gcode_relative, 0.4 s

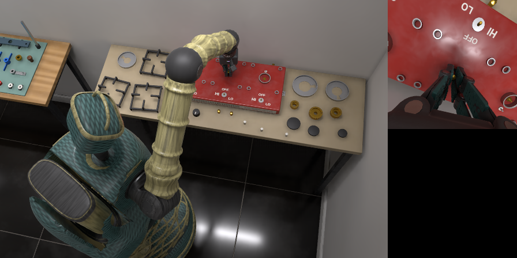R 740 -35 901, 0 0 -100, -60 80 0, 8. Base. Camera -60 -636 2482, 27 31 -91, 63 -77 -8

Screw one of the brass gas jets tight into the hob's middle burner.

G91 G1 X-0.7 Y-0.4 Z0.0 A0.0 B0.0 C0.0 S25.8
